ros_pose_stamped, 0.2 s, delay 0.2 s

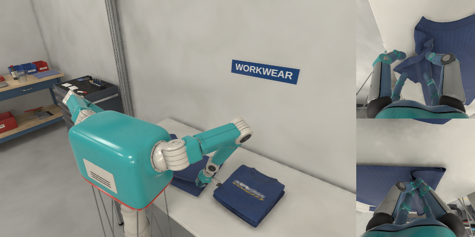R 349 -210 40, 1 39 -92, -70 66 27, 0, tips 0 -2 121, 8 0 128, 0 11 127, -6 0 127. L 285 373 103, 0 -9 -100, 82 58 -5, 56, tips 0 35 123, 35 0 123, 0 -35 123, -35 0 123. Base. Camera -490 -671 1014, 71 51 -48, 56 -83 -4
right_pose: {position: {x: 0.3486, y: -0.2096, z: 0.0403}, orientation: {x: -0.370, y: 0.908, z: 0.180, w: 0.079}}
right_gripper: {position: 0.0000}
right_thumb: {thumb_x: 0.0000, thumb_y: -0.0017, thumb_z: 0.1212}
right_index: {index_x: 0.0076, index_y: 0.0000, index_z: 0.1282}
right_middle: {middle_x: 0.0000, middle_y: 0.0108, middle_z: 0.1266}
right_ring: {ring_x: -0.0060, ring_y: 0.0000, ring_z: 0.1273}
left_pose: {position: {x: 0.2851, y: 0.3730, z: 0.1032}, orientation: {x: 0.459, y: 0.887, z: -0.041, w: 0.023}}
left_gripper: {position: 0.0559}
left_thumb: {thumb_x: 0.0000, thumb_y: 0.0346, thumb_z: 0.1232}
left_index: {index_x: 0.0345, index_y: 0.0000, index_z: 0.1229}
left_middle: {middle_x: 0.0000, middle_y: -0.0347, middle_z: 0.1232}
left_ring: {ring_x: -0.0349, ring_y: 0.0000, ring_z: 0.1233}
base: {forward: 0.0000, left: 0.0000, turn_left: 0.000}

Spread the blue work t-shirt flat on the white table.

right_pose: {position: {x: 0.3421, y: -0.2098, z: 0.0344}, orientation: {x: -0.370, y: 0.908, z: 0.180, w: 0.079}}
right_thumb: {thumb_x: 0.0000, thumb_y: 0.0181, thumb_z: 0.1058}
right_index: {index_x: -0.0353, index_y: 0.0000, index_z: 0.0935}
right_middle: {middle_x: 0.0000, middle_y: -0.0285, middle_z: 0.0926}
right_ring: {ring_x: 0.0338, ring_y: 0.0000, ring_z: 0.0940}
left_pose: {position: {x: 0.2369, y: 0.3514, z: 0.1125}, orientation: {x: 0.441, y: 0.895, z: -0.058, w: 0.030}}
left_gripper: {position: 0.0561}
left_thumb: {thumb_x: 0.0000, thumb_y: 0.0347, thumb_z: 0.1232}
left_index: {index_x: 0.0343, index_y: 0.0000, index_z: 0.1228}
left_middle: {middle_x: 0.0000, middle_y: -0.0348, middle_z: 0.1232}
left_ring: {ring_x: -0.0350, ring_y: 0.0000, ring_z: 0.1232}
